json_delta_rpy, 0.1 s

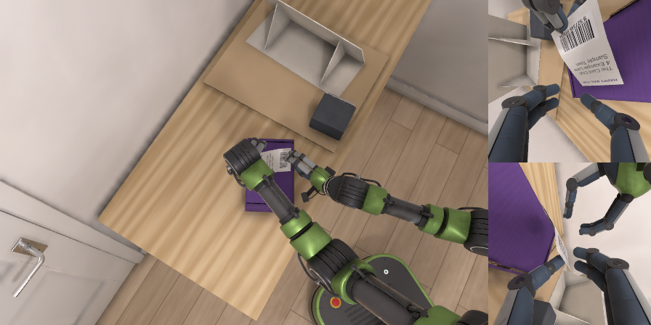R 629 159 969, 92 31 -24, 21 12 97, 12, tips 0 -16 145, 12 14 146, -12 14 146. L 700 238 968, 41 -56 -72, -43 58 -69, 31, tips 0 25 145, 12 -23 147, -12 -23 146. Base. Camera 323 486 2144, 29 -16 -94, -48 -88 0

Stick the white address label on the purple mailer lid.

{"right": {"position": {"x": 1.1, "y": 2.1, "z": 0.4}}}
